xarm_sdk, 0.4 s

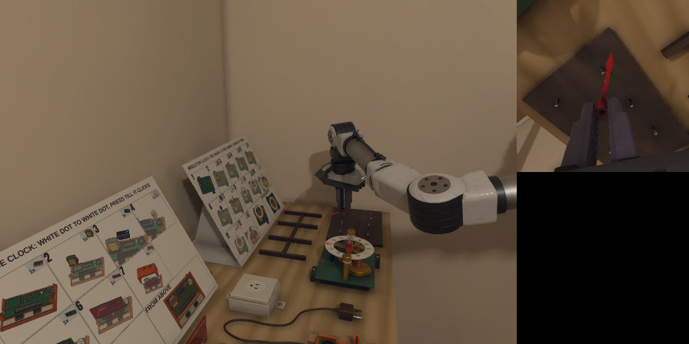R 813 -186 895, -4 -14 -99, 97 -25 0, 11. Base. Camera 570 791 1305, 45 -84 -29, -88 -47 -2
arm.set_servo_cartesian([812.7, -186.5, 894.7, 180.0, 8.2, 75.6])
arm.set_gripper_position(88)
base.move(0.0, 0.0, 0.0)

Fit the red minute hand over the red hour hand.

arm.set_servo_cartesian([788.1, -113.5, 910.5, 180.2, 8.2, 58.1])
arm.set_gripper_position(50)
